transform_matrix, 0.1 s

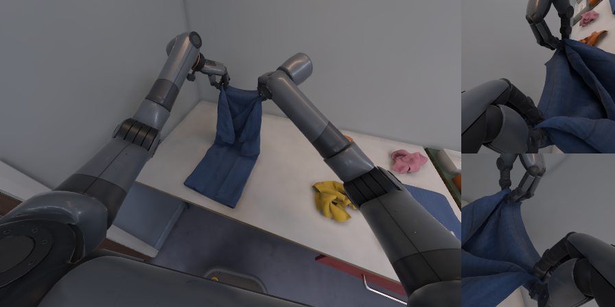R 746 -5 1116, 34 -6 -94, 79 57 25, 0, tips 18 45 120, 25 61 125, 6 61 126, -13 54 121. L 789 193 1117, 33 -7 -94, -44 87 -22, 0, tips 18 -45 121, 25 -60 125, 6 -59 125, -13 -52 121. Base. Head 11 49. Camera 126 16 1451, 65 13 -75, 20 -98 0
right matrix: -0.516 0.785 0.342 0.746 0.823 0.565 -0.056 -0.005 -0.237 0.252 -0.938 1.116; gripper: 0.000; thumb: 0.018 0.045 0.120; index: 0.025 0.061 0.125; middle: 0.006 0.061 0.126; ring: -0.013 0.054 0.121
left matrix: -0.838 -0.435 0.330 0.789 -0.483 0.873 -0.074 0.193 -0.255 -0.222 -0.941 1.117; gripper: 0.000; thumb: 0.018 -0.045 0.121; index: 0.025 -0.060 0.125; middle: 0.006 -0.059 0.125; ring: -0.013 -0.052 0.121
base: 0.000 0.000 0.000
head: 0.200 0.851

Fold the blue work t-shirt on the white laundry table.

right matrix: -0.515 0.784 0.345 0.746 0.823 0.565 -0.054 -0.005 -0.237 0.256 -0.937 1.100; thumb: 0.022 0.072 0.105; index: 0.023 0.038 0.115; middle: 0.006 0.047 0.119
left matrix: -0.836 -0.435 0.334 0.789 -0.483 0.872 -0.073 0.193 -0.260 -0.223 -0.940 1.100; thumb: 0.022 -0.072 0.105; index: 0.023 -0.036 0.115; middle: 0.006 -0.048 0.119
